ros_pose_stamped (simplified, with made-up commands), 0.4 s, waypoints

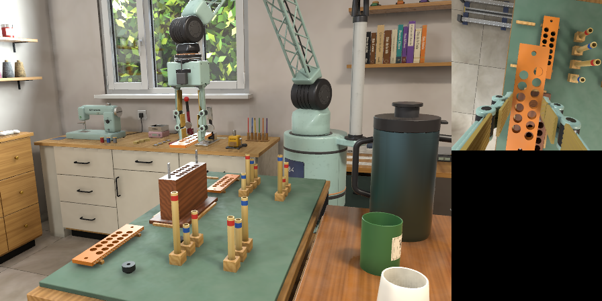R 713 107 239, -1 -1 -100, -58 81 0, 54. Base. Camera 1356 1271 453, -54 -81 -20, -83 56 -3
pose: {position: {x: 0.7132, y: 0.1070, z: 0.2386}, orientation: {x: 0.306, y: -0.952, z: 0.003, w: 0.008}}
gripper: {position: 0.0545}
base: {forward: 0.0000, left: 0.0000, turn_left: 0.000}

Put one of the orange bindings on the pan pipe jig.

pose: {position: {x: 0.8007, y: 0.2081, z: 0.2419}, orientation: {x: 0.307, y: -0.952, z: -0.001, w: 0.000}}
gripper: {position: 0.0439}
base: {forward: 0.0000, left: 0.0002, turn_left: 0.000}
